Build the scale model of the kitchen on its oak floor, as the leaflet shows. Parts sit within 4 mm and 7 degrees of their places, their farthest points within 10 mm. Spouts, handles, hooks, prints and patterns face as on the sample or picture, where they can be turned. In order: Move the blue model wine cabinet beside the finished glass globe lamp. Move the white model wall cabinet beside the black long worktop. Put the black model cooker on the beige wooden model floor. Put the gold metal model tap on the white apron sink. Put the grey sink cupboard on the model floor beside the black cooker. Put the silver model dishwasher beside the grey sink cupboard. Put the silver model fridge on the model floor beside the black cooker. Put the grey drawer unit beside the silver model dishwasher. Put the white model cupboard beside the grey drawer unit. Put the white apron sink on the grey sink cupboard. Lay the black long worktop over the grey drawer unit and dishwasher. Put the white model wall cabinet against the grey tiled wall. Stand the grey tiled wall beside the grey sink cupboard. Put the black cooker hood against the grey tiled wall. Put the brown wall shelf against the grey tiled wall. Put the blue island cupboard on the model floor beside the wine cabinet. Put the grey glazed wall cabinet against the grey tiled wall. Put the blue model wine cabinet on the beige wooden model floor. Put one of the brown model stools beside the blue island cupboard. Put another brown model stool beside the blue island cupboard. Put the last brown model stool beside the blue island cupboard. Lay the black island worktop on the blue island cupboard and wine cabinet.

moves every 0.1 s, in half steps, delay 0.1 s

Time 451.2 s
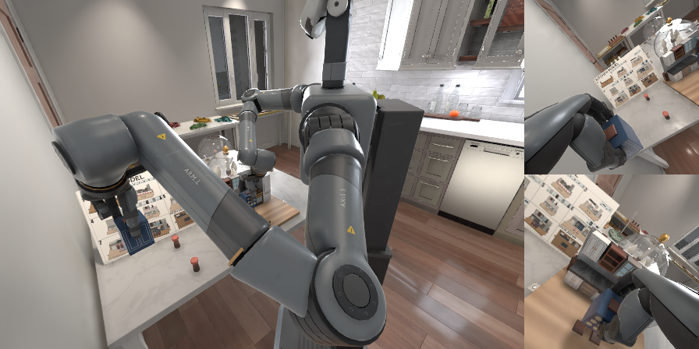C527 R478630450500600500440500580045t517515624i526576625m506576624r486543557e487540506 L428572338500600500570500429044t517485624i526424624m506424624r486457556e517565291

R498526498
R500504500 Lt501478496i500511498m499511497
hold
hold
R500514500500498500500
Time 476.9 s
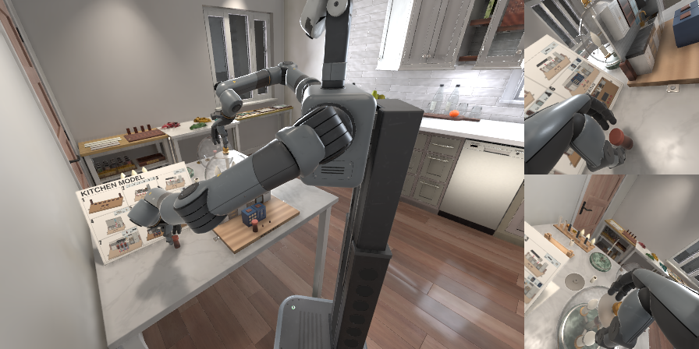C527 R447582495500600501436500577061t516508624i527585625m506586624r487540566e528512533 L403653420500600500498500400043t517483623i526424625m506424625r487460566e463568347

L500500498
hold
hold
Lt500497500i500503500m500503500
Lt500495500i500505500m500505500
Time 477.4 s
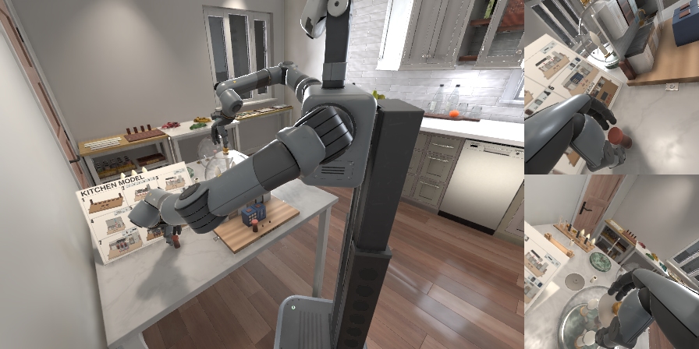C527 R447582495500600501436500577061t516508624i527585625m506586624r487540566e528512533 L403654419500600500498500400043t517483623i526424625m506424625r487460566e463568347

Li500505500m500505500
Lt500496500i500505500m500505500
Lt500497500i500505500m500505500
Lt500497500i500505500m500505500
Lt500496500i500505500m500505500
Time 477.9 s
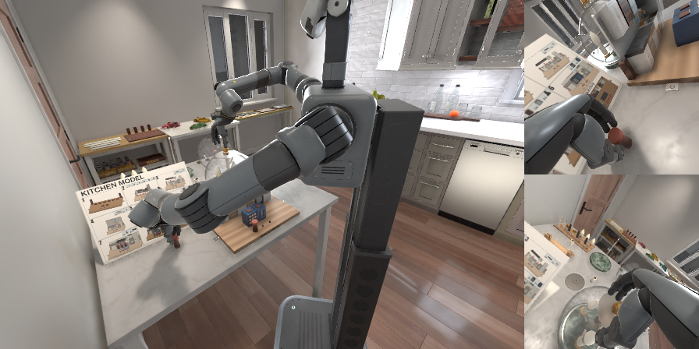C527 R447582495500600501436500577061t516508624i527585625m506586624r487540566e528512533 L403654419500600500498500400030t517477623i526431625m506431625r487460566e463568347

Lt500496500i499505500m500505500
Lt500496500i499505500m500505500
Lt500501500i500501500m500506500
Lm500506500
Lm500506500
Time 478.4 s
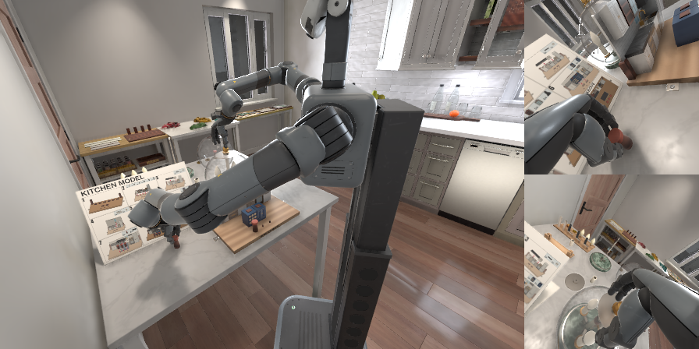C527 R447582495500600501436500577061t516508624i527585625m506586624r487540566e528512533 L403654419500600500498500400022t516475624i525436625m506439625r487460566e463568347

Lt501493499i500505499m500501499
Lt501484497i499508498m500503497r500500498
Lr500500497
Lt501485496i499508497m500505497
Lt502485496i499509497m500506497r500500497
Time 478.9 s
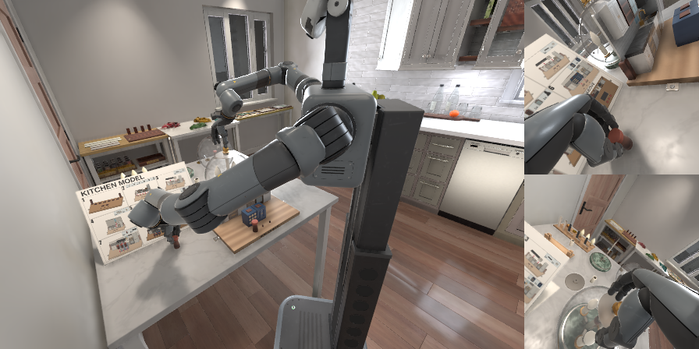C527 R447582495500600501436500577061t516508624i527585625m506586624r487540566e528512533 L403654419500600500498500400019t516474624i525437625m506441624r487460564e463568347

Lr500500497
hold
L500496500r500500497
L502476500
L502450500
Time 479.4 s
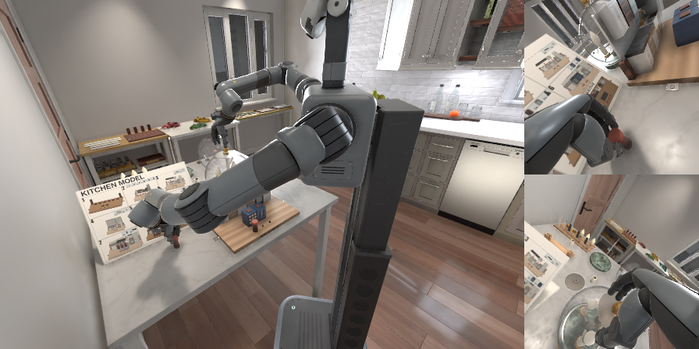C527 R447582495500600501436500577061t516508624i527585625m506586624r487540566e528512533 L403654419500600500498500400018t516474623i525437625m506441624r487460560e463568347

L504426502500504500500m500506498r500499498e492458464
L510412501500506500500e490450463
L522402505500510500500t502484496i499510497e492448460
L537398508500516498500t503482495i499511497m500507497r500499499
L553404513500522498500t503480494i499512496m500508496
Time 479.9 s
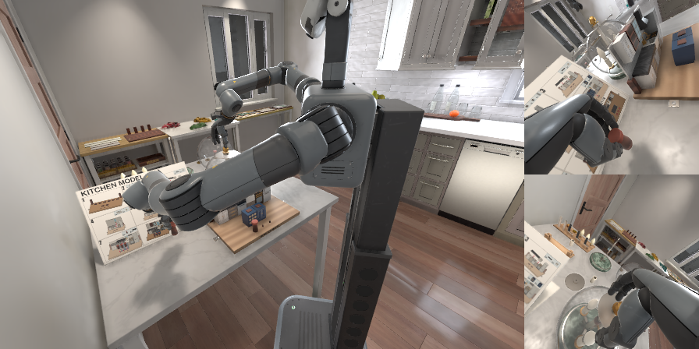C527 R447582495500600501436500577061t516508624i527585625m506586624r487540566e528512533 L405634420499600499493499400018t516474623i525437625m506441624r487459557e461557337

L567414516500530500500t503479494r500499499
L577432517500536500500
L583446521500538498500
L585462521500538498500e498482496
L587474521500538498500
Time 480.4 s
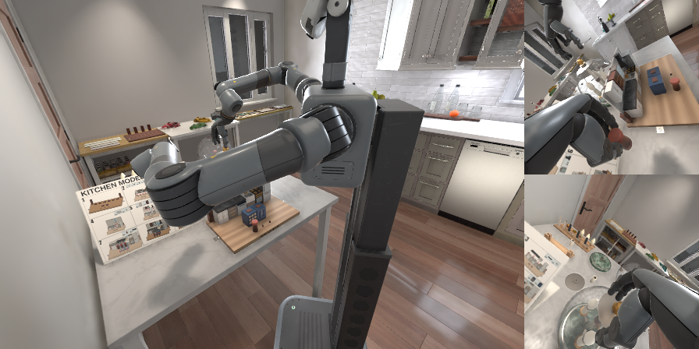C527 R447582495500600501436500577061t516508624i527585625m506586624r487540566e528512533 L424613424499600499466499406018t516474623i525437625m506442624r486458556e462549330

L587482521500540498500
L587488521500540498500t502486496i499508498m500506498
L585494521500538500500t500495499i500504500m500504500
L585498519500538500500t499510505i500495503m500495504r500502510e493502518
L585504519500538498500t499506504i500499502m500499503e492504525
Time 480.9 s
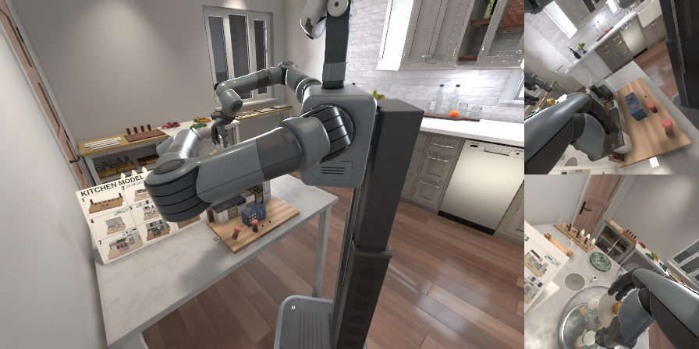C527 R447582495500600501436500577061t516508624i527585625m506586624r487540566e528512533 L448608429499600500434499425000t518458620i524446623m506450621r486458556e461548331

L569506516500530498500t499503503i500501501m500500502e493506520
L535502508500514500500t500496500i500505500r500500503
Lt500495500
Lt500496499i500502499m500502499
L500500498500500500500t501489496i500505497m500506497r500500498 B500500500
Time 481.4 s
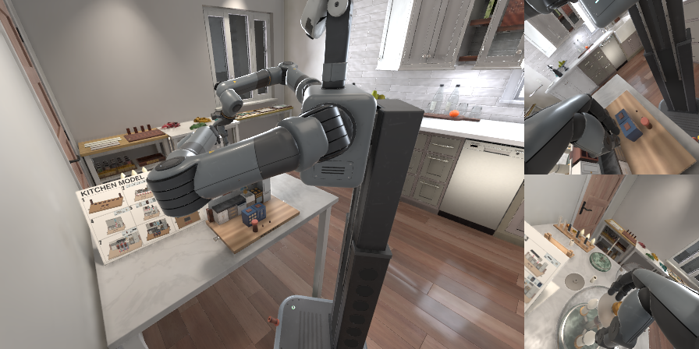C527 R447582495500600500436500577061t516508624i527585625m506586624r487540566e528512533 L461608433499600500420499440000t517461623i524447625m506449624r487460567e459548335

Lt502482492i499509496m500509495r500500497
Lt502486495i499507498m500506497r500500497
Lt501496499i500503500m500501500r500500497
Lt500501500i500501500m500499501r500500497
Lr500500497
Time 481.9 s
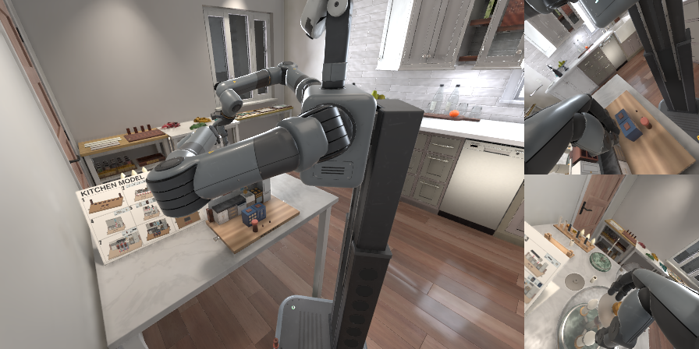C527 R447582495500600501436500577061t516508624i527585625m506586624r487540566e528512533 L461608432499600500420499440000t517458623i524447625m506451623r487460563e459548335

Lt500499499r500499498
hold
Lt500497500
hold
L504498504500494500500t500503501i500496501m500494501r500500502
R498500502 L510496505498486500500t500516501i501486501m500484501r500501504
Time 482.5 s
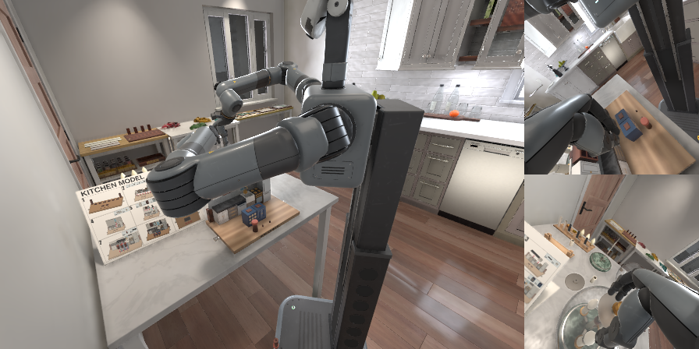C527 R447582495500600501436500577061t516508624i527585625m506586624r487540566e528512533 L461608432499600500420499440000t517459623i524447625m506450624r487459560e459548335

L517494509498478502500t500523501i502478500m500473502r500501505
L521492515498472502500t500522500i502477500m500481500r500501505
L523490517496468502500i501486499m500486499r500500503
L523490517494466502500
L525492516496466504500
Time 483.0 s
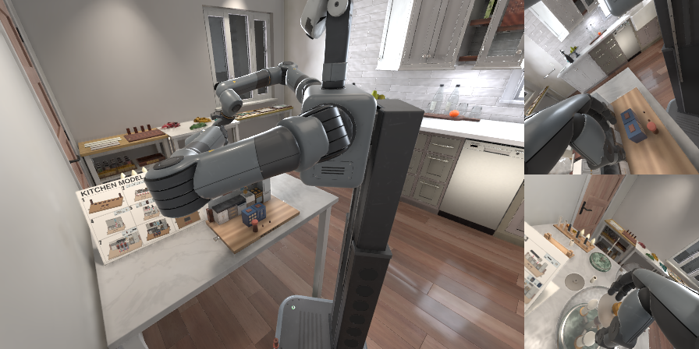C527 R447582495500600501436500577061t516508624i527585625m506586624r487540566e528512533 L465607435498600497432497426041t517482624i526424625m506426625r487460566e460547333

L525490518498466504500
L525490516496466504500
L525490516496466504500
L527492518498466504500e497500510
L527492518498464504500e495500516
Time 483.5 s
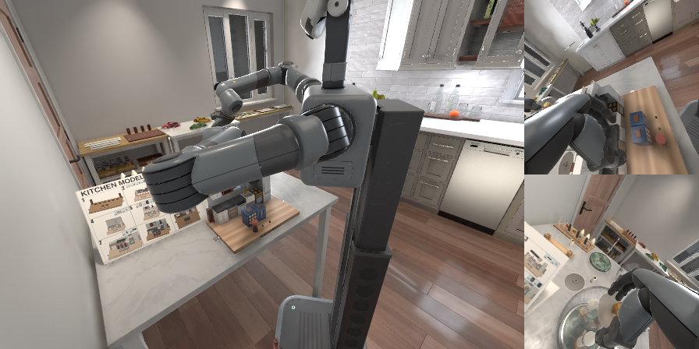C527 R447582495500600501436500577061t516508624i527585625m506586624r487540566e528512533 L472604440495600492463490408048t517485624i526421625m506421625r487460567e459545333

L525492518496464504500e495510516
L525492516496466506500e493512522
L527492516498466506500
L525490518498466506500
L525490518498466506500
